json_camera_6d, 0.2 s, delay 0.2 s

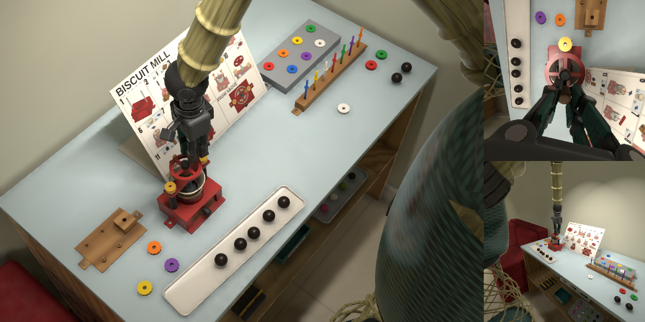R -109 -27 1302, 0 57 82, -57 -68 47, 18. Base. Camera 2062, 0 -56 -83
{"arm": {"position": [-0.109, -0.027, 1.302], "rotation": [-0.823, 0.464, -0.327, -0.567, -0.677, 0.469], "gripper": 0.018}, "base": [0.000, 0.000, 0.000]}

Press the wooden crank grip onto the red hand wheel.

{"arm": {"position": [-0.108, -0.023, 1.307], "rotation": [-0.821, 0.468, -0.327, -0.571, -0.676, 0.466], "gripper": 0.000}, "base": [0.000, 0.000, 0.000]}
